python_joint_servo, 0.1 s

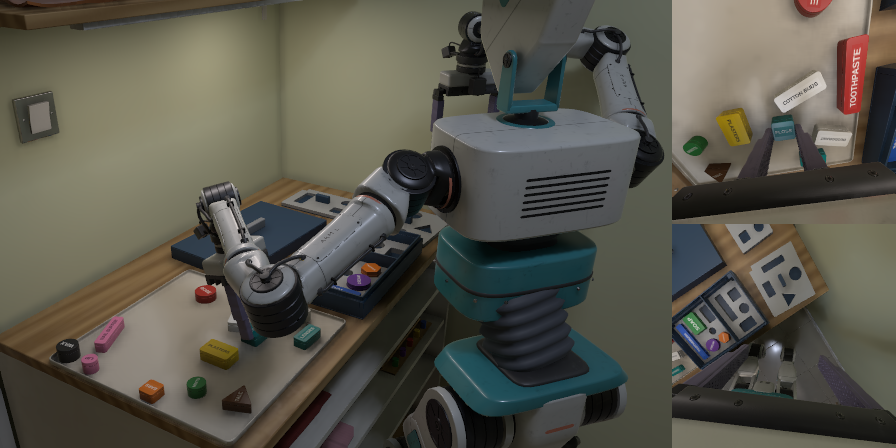R joints 124 24 -91 101 -57 96 -101, 367 -61 1094, 0 0 -100, 0 -100 0, 128. L joints -57 54 60 121 83 -110 -139, 161 484 834, -20 -17 -97, 63 -77 0, 39. Torso joints 322. Base. Camera -824 678 1523, 85 -31 -42, -33 -94 2
right.servo_j([2.158, 0.418, -1.585, 1.762, -0.999, 1.684, -1.768])
right.gripper.move(0.128)
left.servo_j([-0.988, 0.941, 1.055, 2.116, 1.446, -1.920, -2.432])
left.gripper.move(0.039)
torso.move(0.322)
base.move(0.000, 0.000, 0.000)

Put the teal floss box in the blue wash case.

left.servo_j([-0.982, 0.948, 1.100, 2.126, 1.478, -1.963, -2.417])
left.gripper.move(0.033)
